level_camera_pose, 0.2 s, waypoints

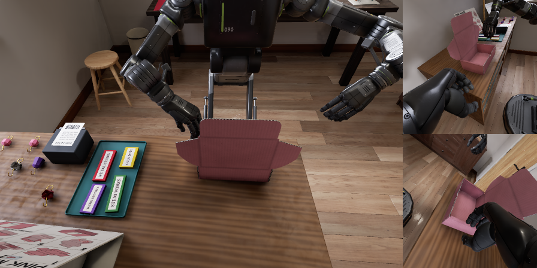R -62 542 517, 1 100 -4, 97 -1 -25, 27, tips 15 26 124, 21 68 125, 4 68 126, -13 68 122, -28 71 109. L 401 515 575, -34 89 30, 73 5 68, 30, tips 15 -24 124, 21 -69 126, 4 -69 125, -12 -70 122, -28 -72 109. Base. Camera 1454, -3 74 67, 100 4 0
R484636379501600496597499475027t500500500i500500500m500500500r500500500l500500500 L600629394466589530573505568030t500500500i500500500m500500500r500500500l500500500 B500500500

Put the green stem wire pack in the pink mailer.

R474632389497600495586500448027 L601629394465589531572504569030
